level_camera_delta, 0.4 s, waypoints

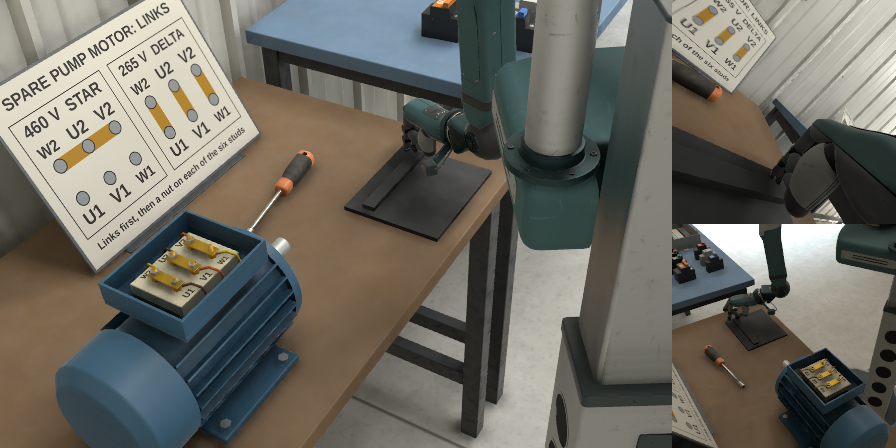R 73 845 1227, -25 87 43, -43 -50 76, 0, tips 21 44 80, 17 48 125, 6 44 75. Base. Camera 868, -4 64 77, 100 6 0

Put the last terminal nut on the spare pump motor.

R512502504500499500500t500500500i500501500m500500500 B500500500
